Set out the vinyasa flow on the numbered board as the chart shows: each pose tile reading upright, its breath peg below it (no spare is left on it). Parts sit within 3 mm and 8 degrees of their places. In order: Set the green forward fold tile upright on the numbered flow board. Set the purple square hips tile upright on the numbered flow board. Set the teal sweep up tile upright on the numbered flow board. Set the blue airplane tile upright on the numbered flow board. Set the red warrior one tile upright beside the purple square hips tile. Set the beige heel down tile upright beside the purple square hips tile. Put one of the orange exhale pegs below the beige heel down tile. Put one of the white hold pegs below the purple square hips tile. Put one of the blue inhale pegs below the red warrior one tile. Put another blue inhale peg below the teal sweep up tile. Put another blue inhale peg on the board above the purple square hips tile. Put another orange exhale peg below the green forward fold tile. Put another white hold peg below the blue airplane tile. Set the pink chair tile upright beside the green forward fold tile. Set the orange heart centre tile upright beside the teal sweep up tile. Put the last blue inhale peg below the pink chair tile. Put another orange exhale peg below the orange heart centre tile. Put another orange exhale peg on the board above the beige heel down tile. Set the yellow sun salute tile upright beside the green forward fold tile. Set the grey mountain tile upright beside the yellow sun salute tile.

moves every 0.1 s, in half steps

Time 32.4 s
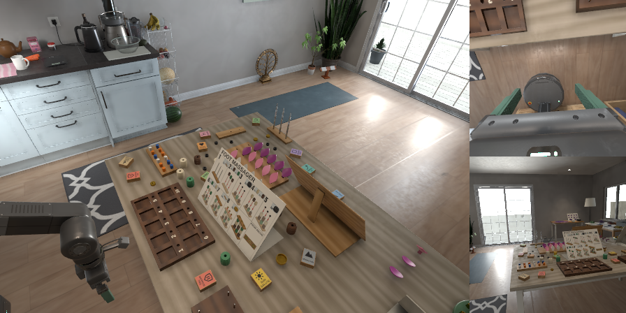C541 R410704339500600500552500415110e338589321

R497498499
R497494499
R498480501e500482500
R500464500e500464500
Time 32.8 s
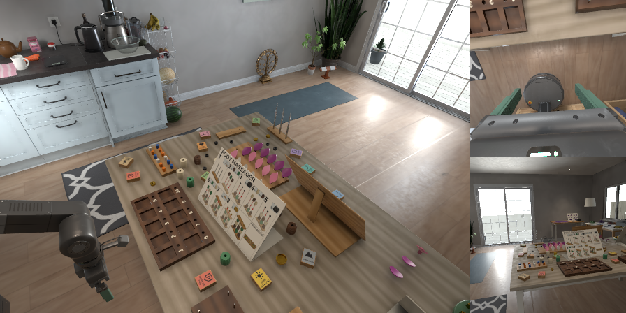C541 R410701339500600500552500415110e338588321

R499452498e500456500
R497452499e497456499
R497458499e500458500
R497474499e505466502
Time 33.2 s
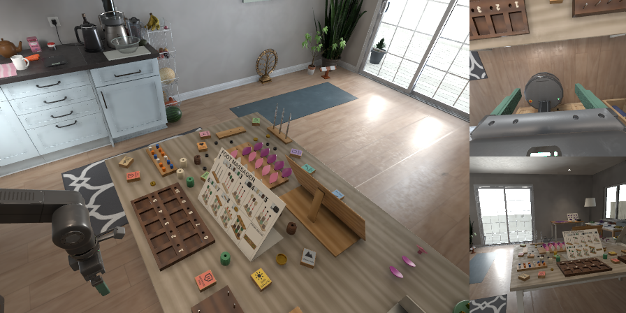C541 R410692339500600500552500415110e338579321

hold
hold
hold
R498496501
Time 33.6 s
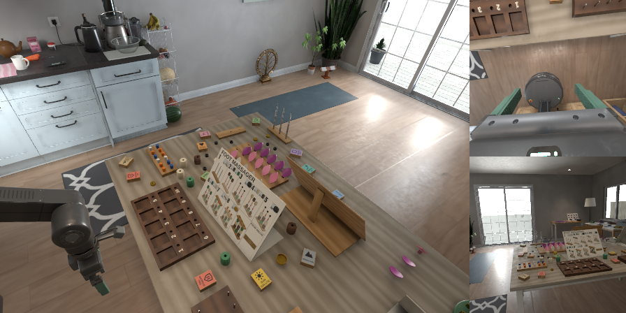C541 R410691339500600500552500415110e339577321

hold
R492496508
R480492526
R463484550501502497500
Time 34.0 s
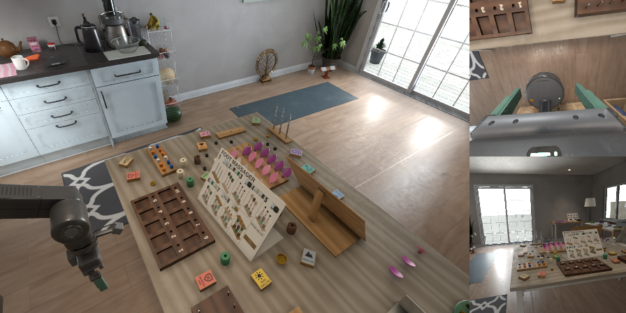C541 R407690343500600500552500415110e337576321

R445478575505508491500
R433474593508512488500
R428472602509516485500
R427470604509518481500
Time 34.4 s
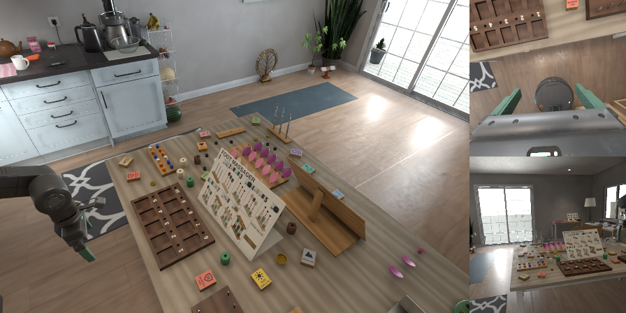C541 R393685363510599504543500410110e325573322

R427470606509520481500
R427470606509520481500
R429470606509520481500
R429470604509520479500
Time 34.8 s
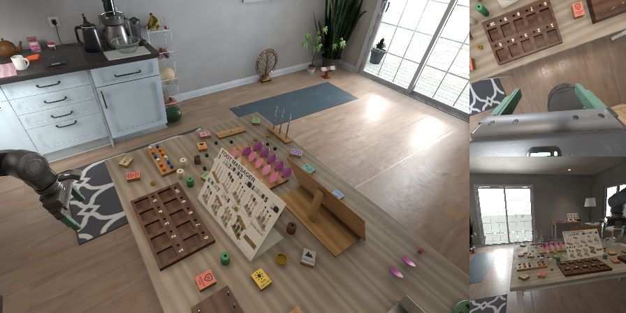C541 R378679386526596507529499404110e315572322

R429470604507518480500
R429470604507518480500
R430470603506520478500
R430470603506520478500
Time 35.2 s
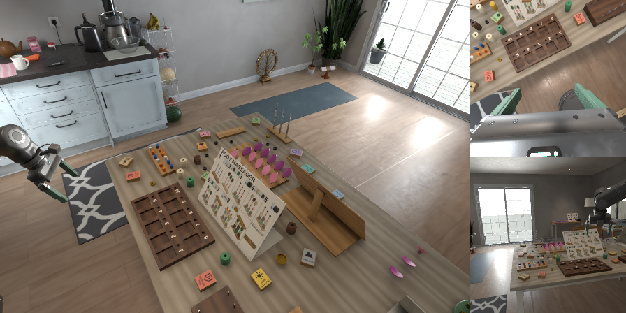C541 R363672408542591506515499401110e310573329

R430470603504518479500
R430470601502518480500
R430470601502520480500
R431470598502518480500
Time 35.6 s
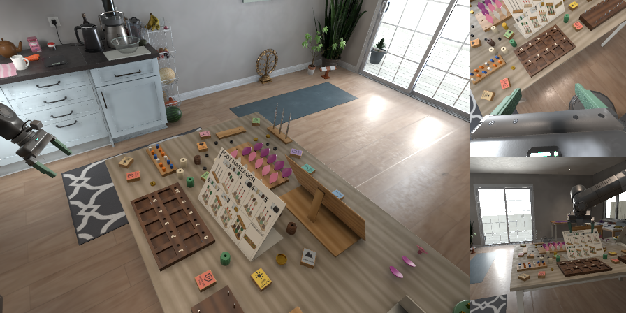C541 R347666430556583500501500400110e304578346

R433472593502514484500
R441476581500510489500
R455480562
R471488538
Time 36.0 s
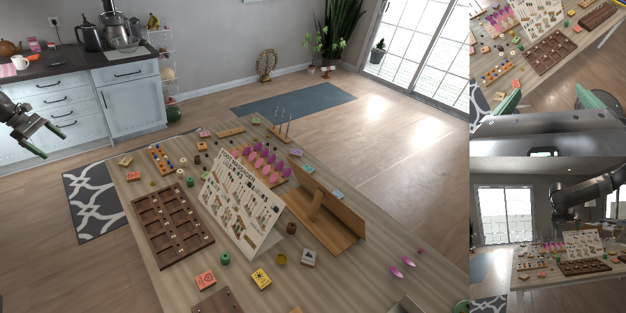C541 R336662447561579496495499400110e297586361

R486494514502500499500
hold
hold
hold
R502498499
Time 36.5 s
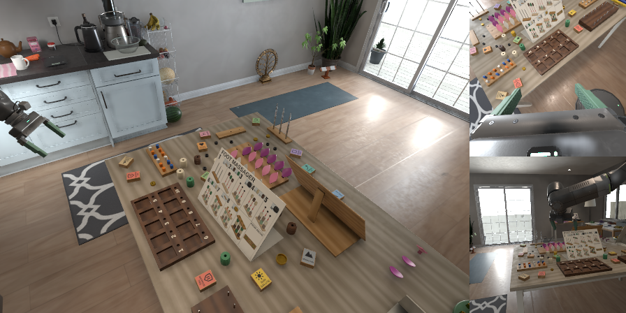C541 R335661448562579497494500400110e296587362

hold
B500503499
B499507497
R499500498 B498512495
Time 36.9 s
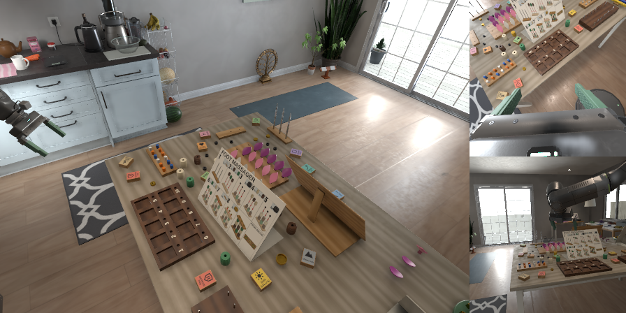C541 R335661448562579497494500400110e296587364

B497516494
B497520492
B496524490
B495528489
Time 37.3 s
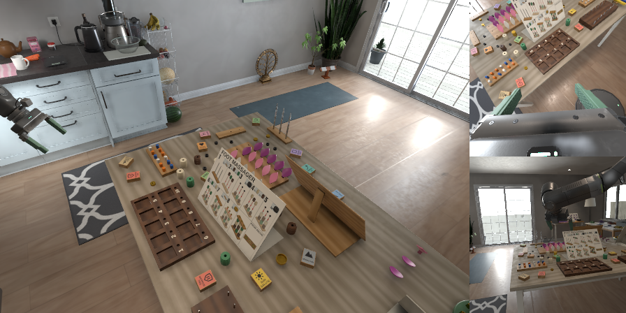C541 R333661454561579495492500400110e292587370

B495531488
B495535486
B494539484
B493543483
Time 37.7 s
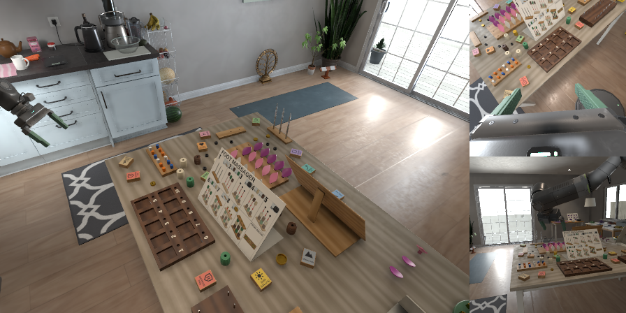C541 R330661463561579493488500401110e285587381

B493546482
B492549480
B492552478
B492556477
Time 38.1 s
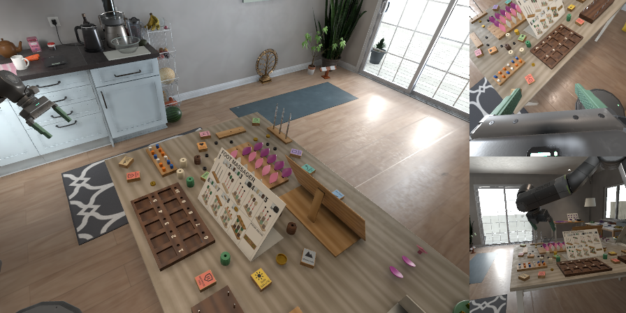C541 R326661477561579489482500402110e277587397

B492559477
B491561476
B490563475
B490565474
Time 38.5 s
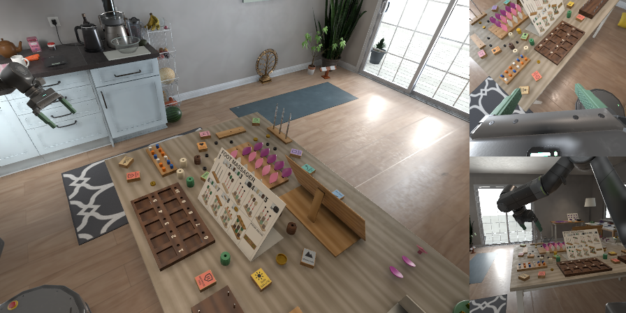C541 R322661494560579485475500403110e268587419

B490567473
B490569472
B490571471
B490573471
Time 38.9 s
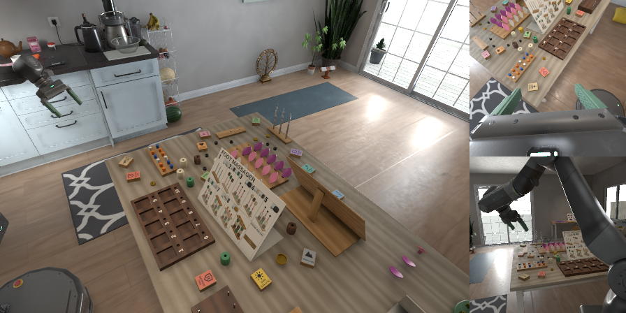C541 R320661514558579480467500406110e259587443

B489574471
B489574470
B489575470
B489575470
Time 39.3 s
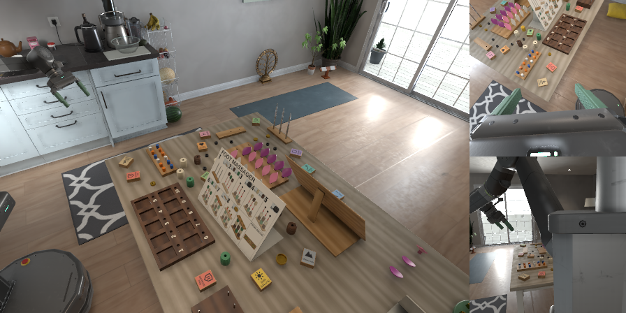C541 R319661536556579475459500409110e253587471

B489576470
B490576469
B490575470
B489574470
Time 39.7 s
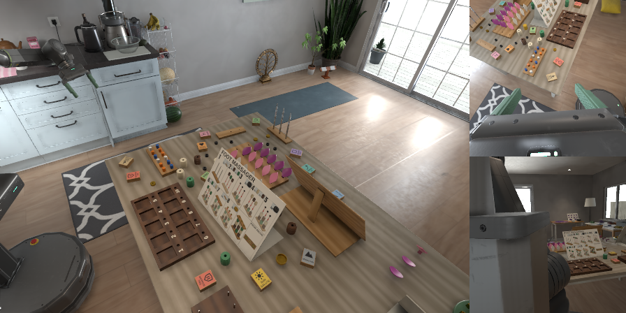C541 R321661558554579470451500413110e248587499

B489574470
B490573470
B490572472
B490570472
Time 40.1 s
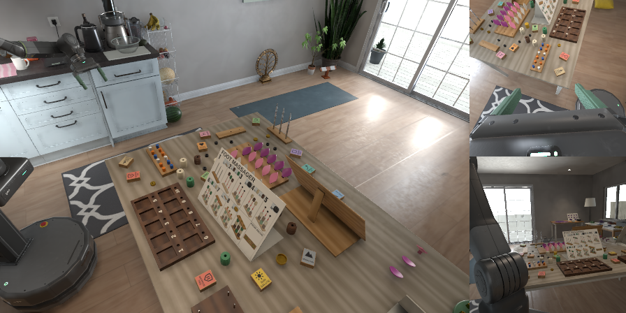C541 R324661579551579465443500418110e247587527

B490568473
B490566473
B490565474
B491563475
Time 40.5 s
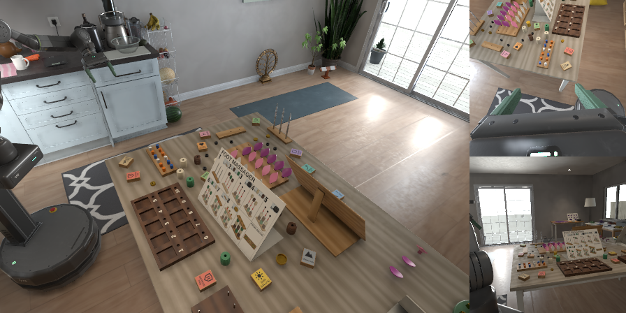C541 R328661598548579461437500423110e247587552

B491560476
B491557477
B492554478
B493551480
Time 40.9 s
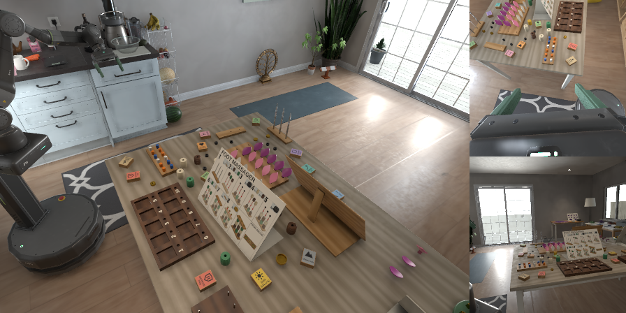C541 R333661614545579458431500427110e249587574

B493547481
B493544482
B493541483
B494538485
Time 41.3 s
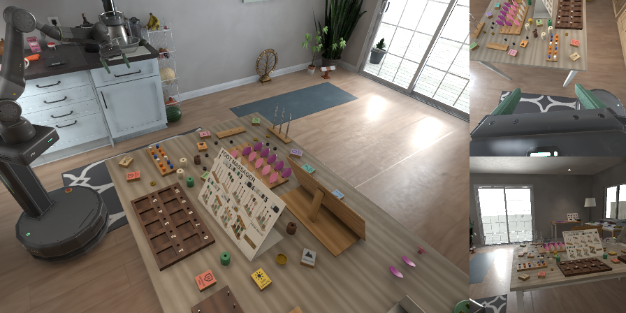C541 R338661626543579455428500431110e252587591

B495534487
B495530488
B496525489
B496521491
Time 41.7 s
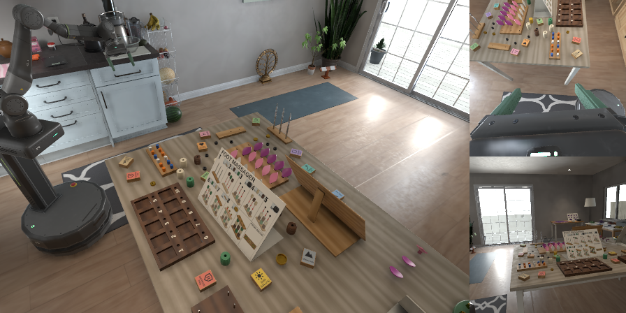C541 R342661635541579454425500434110e254587602

B497518493
B498514495
B499509496
B499505498
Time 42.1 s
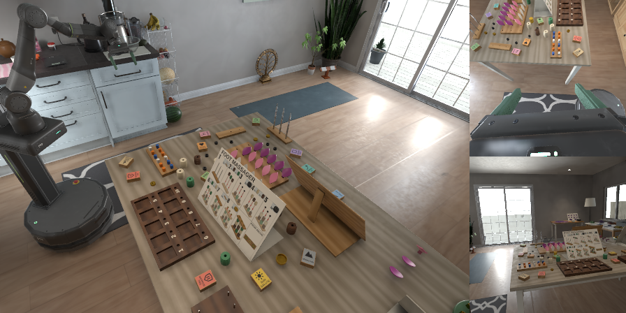C541 R344661639540579453424500435110e256587607

B500502499
B502503499
B505507496
B508512494
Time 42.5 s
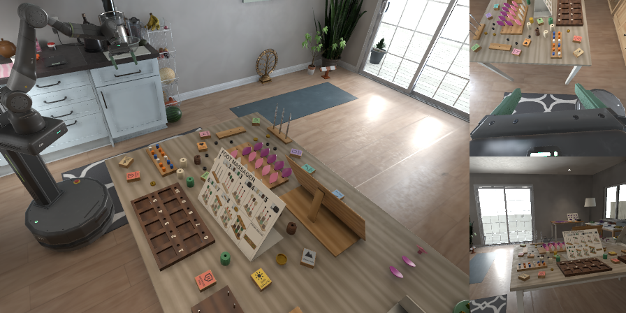C541 R345661639540579453424500436110e257587609

B511516492
B513519490
B516523487
B518527485
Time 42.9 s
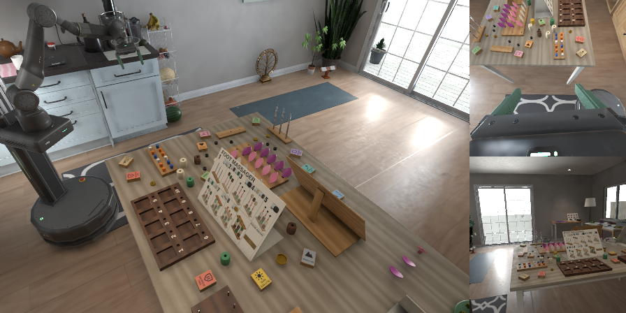C541 R355661641539579452422500438110e266587613

B521530484
B524533482
B526537480
B528540478
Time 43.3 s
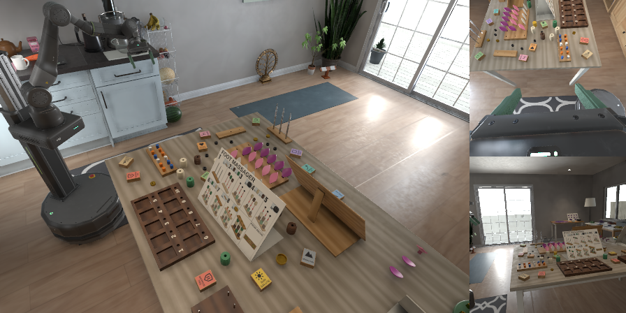C541 R372661644536579450418500442110e282587621

B530543477
B533546476
B535549474
B536551472
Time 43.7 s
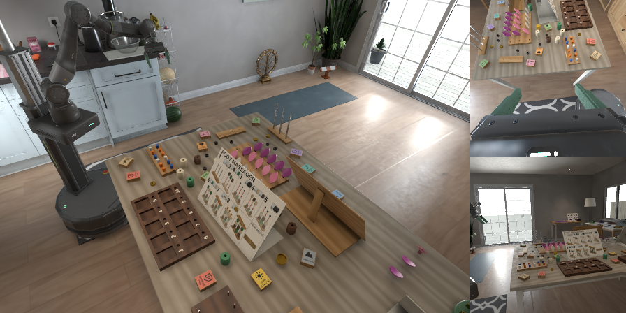C541 R396661646532579447414500448110e304587630

B538552471
B539554470
B541556469
B542558468
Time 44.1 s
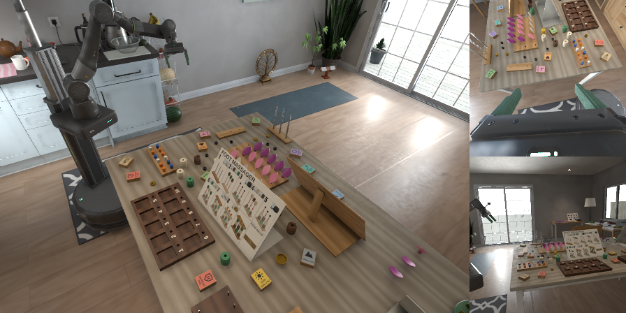C541 R425661646527579445410500456110e332587638

B543560468
B543561467
B544561467
B545561467
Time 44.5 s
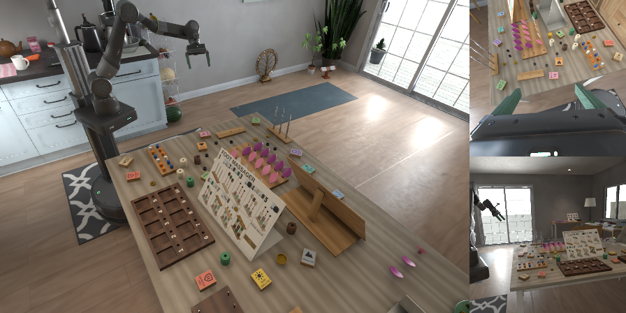C541 R457661644522579442406500465110e363587645

B545562467
B545562466
B544561466
B544561466
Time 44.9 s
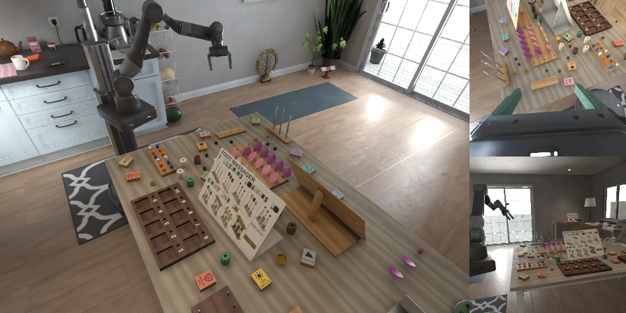C541 R489661638516579440403500475110e396587649

B543560467
B543559468
B542558469
B541557469
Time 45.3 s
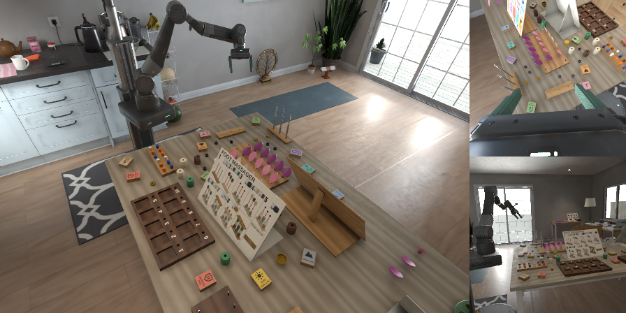C541 R520661630510579439401500484110e428587649

B539555470
B538553471
B537551472
B535548474
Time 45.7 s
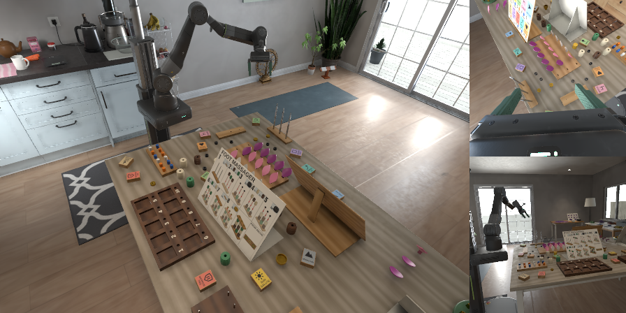C541 R546661619504579438400500493110e457587646

B532546475
B530543477
B528540478
B526537480
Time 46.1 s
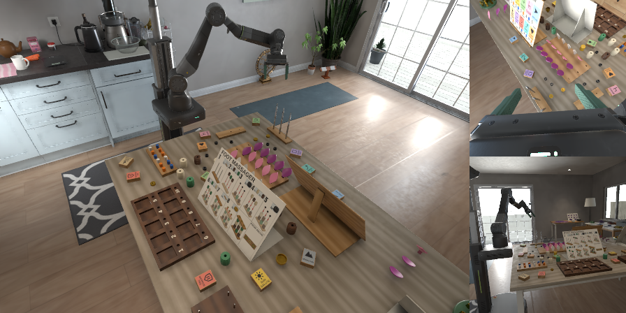C541 R567661609500579438400500500110e479587643

B524534482
B521530484
B519526486
B516523487
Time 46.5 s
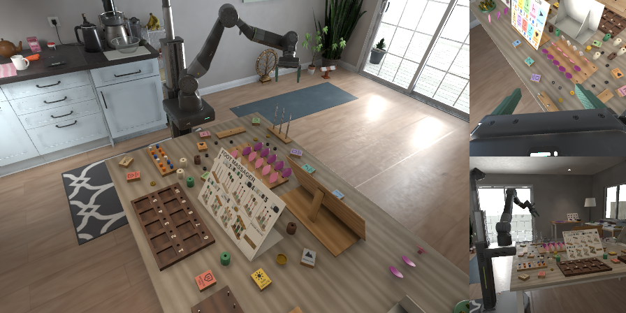C541 R581661601497579438400500505110e496587639

B513519489
B510515492
B508511494
B505508496
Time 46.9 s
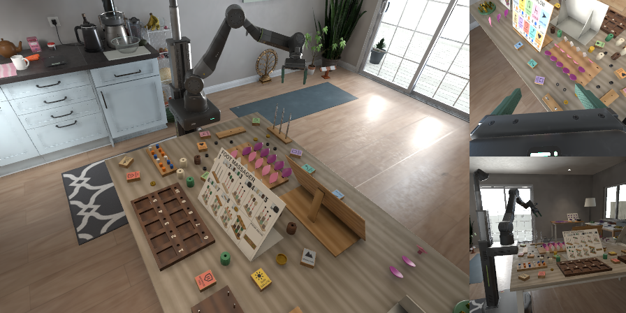C541 R588661597495579439400500508110e504587637

B503504498
hold
hold
hold
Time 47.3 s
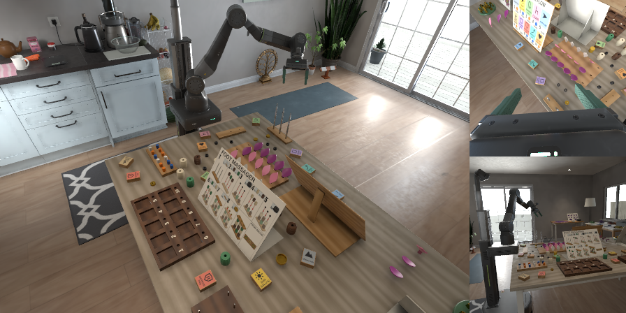C541 R589661596495579439400500508110e505587637

hold
hold
B506500501
B519500502
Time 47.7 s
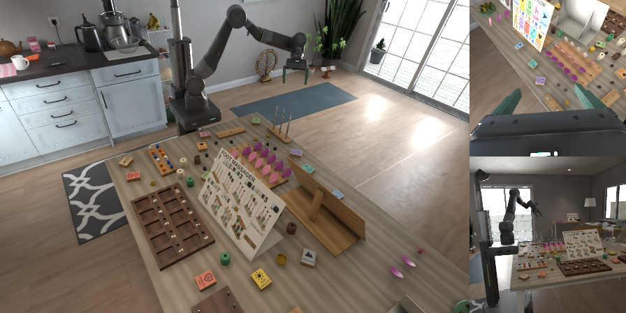C541 R589661596495579438400500508110e505587636

B535500504
B548500506
B556500507
B558500507
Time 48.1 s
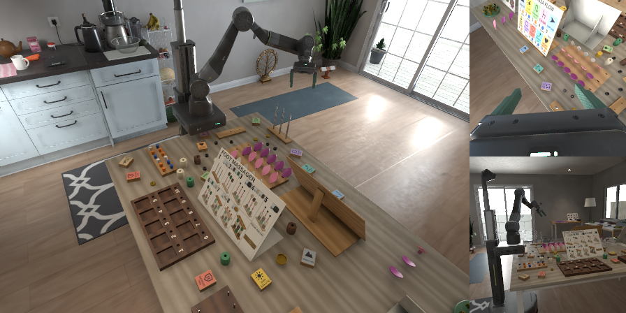C541 R600661582496579438400500506110e515587621

B556501507
B549501506
B538500505
B523500503
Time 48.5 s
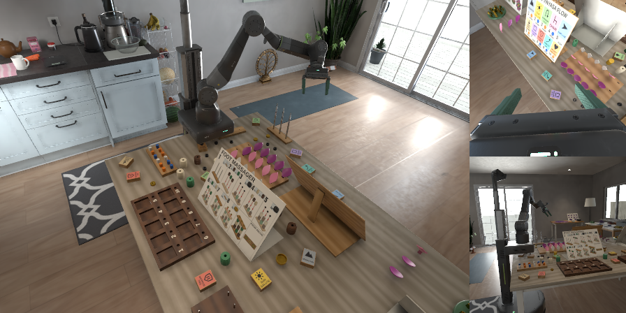C541 R612662566497579439400500504110e526587604

hold
hold
hold
hold
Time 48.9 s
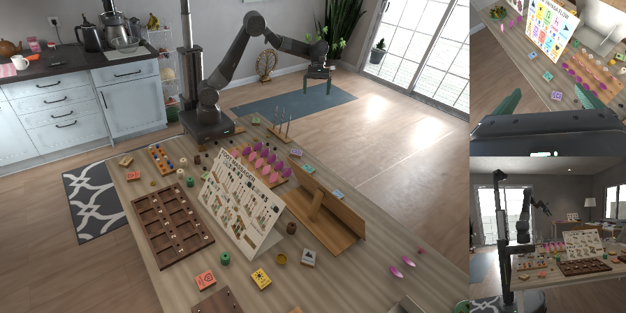C541 R613661566498579438400500504110e527587603

hold
hold
hold
R494510522500500500462
